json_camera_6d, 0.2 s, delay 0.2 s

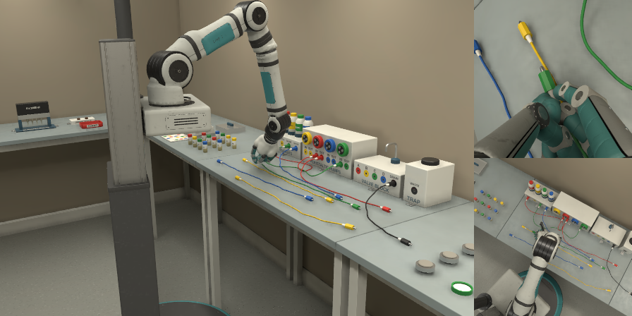R 92 12 1952, -28 59 76, 38 79 -48, 20, tips 0 30 92, 10 0 148, -4 -9 130, 7 -13 111, -8 -2 147. Base. Camera 578, -3 -96 -27
{"arm": {"position": [0.092, 0.012, 1.952], "rotation": [0.884, -0.156, 0.441, 0.377, 0.794, -0.476], "gripper": 0.020, "thumb": [0.000, 0.030, 0.092], "index": [0.010, 0.000, 0.148], "middle": [-0.004, -0.009, 0.130], "ring": [0.007, -0.013, 0.111], "little": [-0.008, -0.002, 0.147]}, "base": [0.000, 0.000, 0.000]}

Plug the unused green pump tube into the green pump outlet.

{"arm": {"position": [0.098, 0.005, 1.944], "rotation": [0.903, -0.138, 0.407, 0.341, 0.805, -0.485], "gripper": 0.025, "thumb": [0.000, 0.028, 0.099], "index": [0.007, -0.004, 0.146], "middle": [-0.009, -0.013, 0.123], "ring": [0.010, -0.015, 0.105], "little": [-0.007, -0.002, 0.146]}, "base": [0.000, 0.000, 0.000]}
